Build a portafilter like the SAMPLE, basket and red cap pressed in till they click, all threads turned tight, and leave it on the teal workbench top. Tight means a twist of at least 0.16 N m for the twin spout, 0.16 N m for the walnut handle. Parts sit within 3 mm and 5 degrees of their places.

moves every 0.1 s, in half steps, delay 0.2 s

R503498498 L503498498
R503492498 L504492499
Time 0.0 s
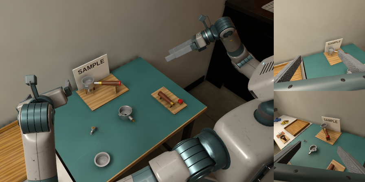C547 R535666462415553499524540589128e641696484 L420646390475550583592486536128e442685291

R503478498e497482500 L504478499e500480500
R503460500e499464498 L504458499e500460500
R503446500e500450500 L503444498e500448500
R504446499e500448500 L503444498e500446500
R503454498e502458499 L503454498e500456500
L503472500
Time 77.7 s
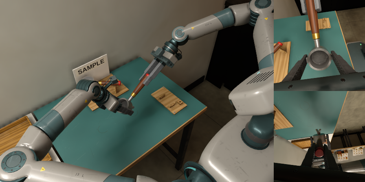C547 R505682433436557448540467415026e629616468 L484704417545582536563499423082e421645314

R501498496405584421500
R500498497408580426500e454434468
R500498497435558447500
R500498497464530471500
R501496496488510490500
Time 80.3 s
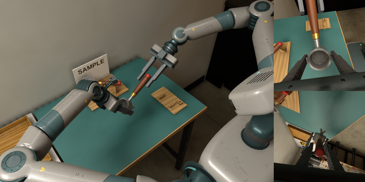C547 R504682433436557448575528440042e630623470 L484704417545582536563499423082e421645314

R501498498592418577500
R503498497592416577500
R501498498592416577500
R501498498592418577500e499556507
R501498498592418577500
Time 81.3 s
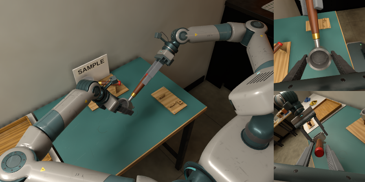C547 R505682433436557448479552583042e632647474 L484704417545582536563499423082e421645314

R500498497594416575500
R501498498594416575500
R503498497594418575500e493542499
R503498497592416577500
R501498498592416577500
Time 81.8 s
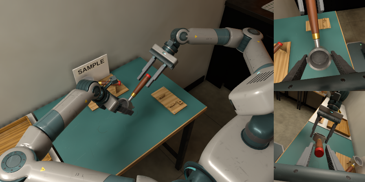C547 R504682433436557448425470559042e631657475 L484704417545582536563499423082e421645314

R501498498594416575500e488538498
R501498498594418575500
R500498497594418575500
R501500496578432563500
R501498498550456540500
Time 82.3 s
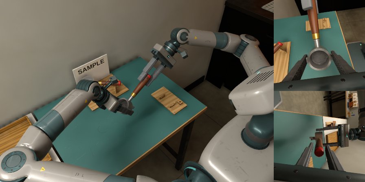C547 R504682433436557448447419476042e630665474 L484704417545582536563499423082e421645314

R501498498523480519460
R501498498506494505460
R503498497502498501460
R503498497500500500500
hold
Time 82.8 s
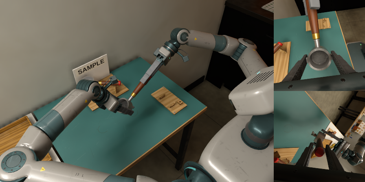C547 R504682433436557448484424437042e628669474 L484704417545582536563499423082e421645314

R501498498500500500490
R501498498500500500490
R501498498500500500490
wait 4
R500498497469528475500
R500498497439554451500e507474503
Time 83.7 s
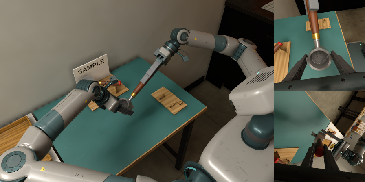C547 R505682433436557448484424437027e628669474 L484704417545582536563499423082e421645314

R500498497414576431500
R503498497406582425500
R503496497405584424500
R503496497405586424500e506462502
R500496497405586424500
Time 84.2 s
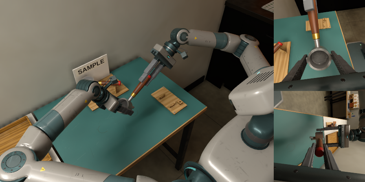C547 R504682433436557448437423492027e630664474 L484704417545582536563499423082e421645314

R500498497403586422500
R500498497403586422500e502460501
R500498497405586424500
R501498498405586424500e503454500 Le500502503
R501498496405586424500
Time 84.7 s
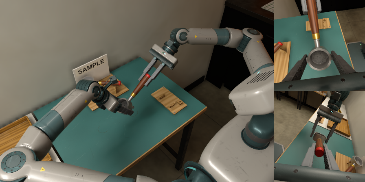C547 R504682433437557448431488571027e631656475 L484704417545582536563499423082e421644314

R500498497404586425500
R500496497405586424500e500450497
R500496497405586424500
R500496497405586424500
R500496497405586424500
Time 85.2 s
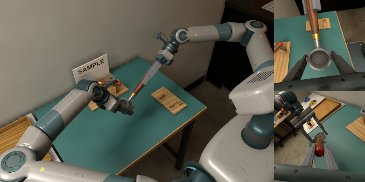C547 R504682433437557448497565576027e632646474 L484704417545582536563499423082e421644314

R500498497405586424500e495446493
R500498497405586424500
R500498497405586424500
R500498497405586424500
R500498497405586424500
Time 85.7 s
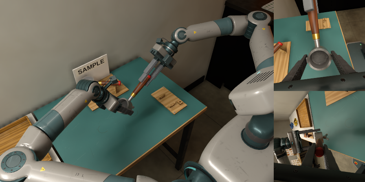C547 R504682433437557448567575501027e632635473 L484704417545582536563499423082e421644314

R500498497405586424500e481436485
R500498497405586424500
R500498497405586424500
R500498497405584424500
R500498497403584422500
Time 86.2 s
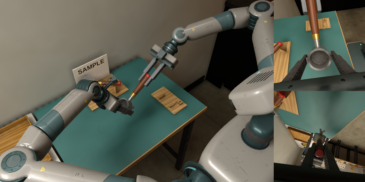C547 R504682433436557448566505425027e630622470 L484704417545582536563499423082e421644314

R500498497405586421500
R501498496405586421500
R501498496409582425500
R502498494433558446500
R503498497463532470500
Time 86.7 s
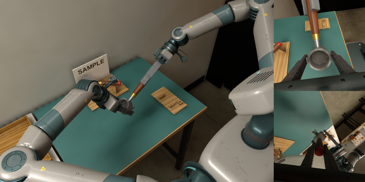C547 R504682433436557448505436423027e625608465 L484704417545582535563498422082e421645315

hold
hold
hold
R501498496498500499500
hold
hold
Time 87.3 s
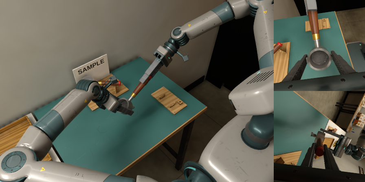C547 R504682433436557448471420447027e622602463 L484704417545582535563499422082e421645314

R501498496498500499529
hold
hold
hold
hold
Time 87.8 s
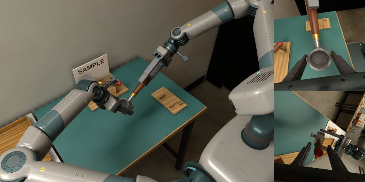C547 R504682433437557448471420448056e622602462 L484704417545582536563499423082e421645314

hold
R506494502505496504500
R514488508511490509500
R529474521524478522500
R548458533539464534500
R557446541555452549500 L503494500
R556440539564442561500e588560515 L503492500500496497500
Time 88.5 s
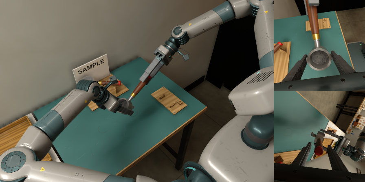C547 R506681434437557448477422442056e624603463 L484704417545582536563499423082e421644314

R545444534568438572484e585592525 L503480500497486488500
R533450526570436579500 L504464501491468472500
R522454518571438588500 L507442503483448451500
R515454510574440593500 L510422503474430430500
R513454506574444596500 L512406504467420417500
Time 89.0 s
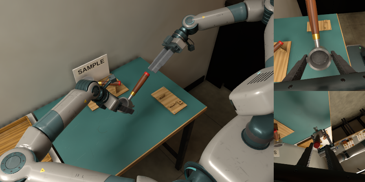C547 R515670442434551446534456417040e642615466 L485702417547580538569494427082e421644313

R512454504578450598500 L509398505459418408500
R512454504576454600500 L509396505454424404500
R511454506578460601500 L508394506451430399500e495506458
R511456506579464602500 L509396505447438396500
R511456506581470604500 L509396505444444394500
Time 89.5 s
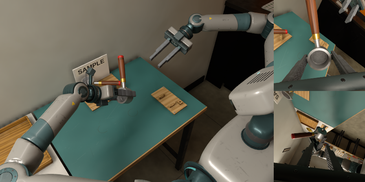C547 R518661444427534441568537437040e651636469 L487684418563559550575438479082e419646303

R509456505584474603500e509574502 L507396503441454391500
R507456503584480603500e503566500 L507394503438462389500
R501458498587484603500 L506398502435470389500
R492464491588488601500 L503404503431476391500
R481470479593492598500 L504418501427482396500
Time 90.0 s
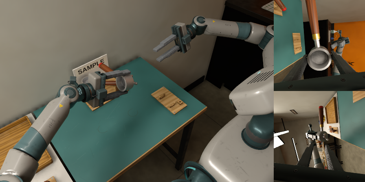C547 R520652446423514438524597492040e655651469 L488663420575528560508406533082e419647296

R470478471596494595500 L503432500422488399500
R457484461598496592500e447554511 L504450498420492408500
R445490451601498589500e436552513 L501468498421496419500
R439494446597500583500 L501482498430498434500
R440496447592500577500 L501490498442500448500
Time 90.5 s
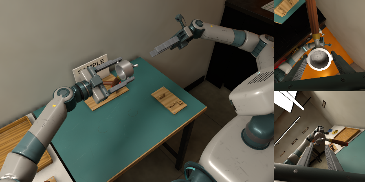C547 R515646442422501437458574553040e650664470 L489648421577503563444456571082e418648295

R447496455580500567500 L503494497458500463500
R456498462569500555500 L503496497473500476500e502480504
R467498471551500541500 L503496497484500487500
R479498478536500529500 L503498497492500494500
R488498486522500518500
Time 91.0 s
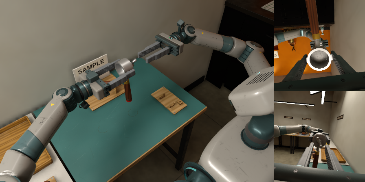C547 R503646432422500437437500578040e636673472 L489646421577499563437510577082e419643295

hold
hold
hold
hold
hold
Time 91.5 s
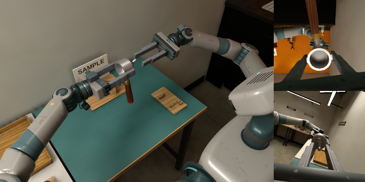C547 R500646430422500437438478576040e632675472 L489646421577500563437514577082e419641294

hold
L504494498
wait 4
R497498495508500506500
R492498488514500511500
R481498479522500518500
R473498473525500517500
